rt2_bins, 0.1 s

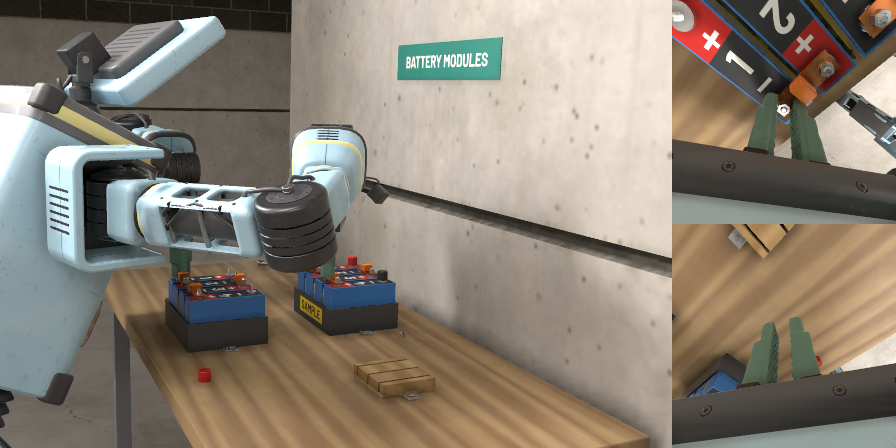R 370 -385 197, 0 0 -100, -73 -68 0, 13. L 333 29 119, 0 0 -100, -98 -22 0, 14. Base. Camera -467 -1329 495, 66 73 -17, 74 -67 3

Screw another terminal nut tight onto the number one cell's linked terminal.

0 128 128 128 128 128 128 225 128 128 133 128 128 128 199 128 128 128
